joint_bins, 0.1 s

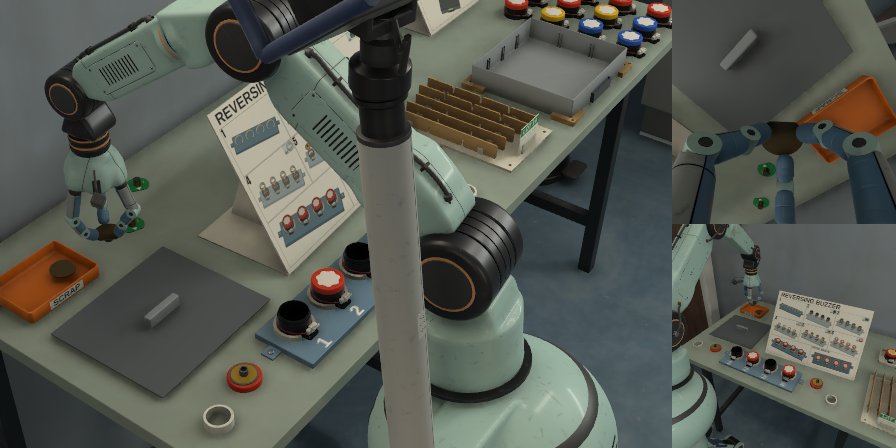R joints -7 37 81 -2 55 -12, 562 71 940, -1 -1 -100, 94 33 -1, 29, tips 0 -22 146, 19 11 145, -20 13 146. Torso joints 277. Base. Camera -493 927 1996, 45 -63 -62, -81 -59 1

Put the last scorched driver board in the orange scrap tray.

124 143 101 127 140 132 25 128 128 128 128 128 128 128 128 128 128 128 128 128
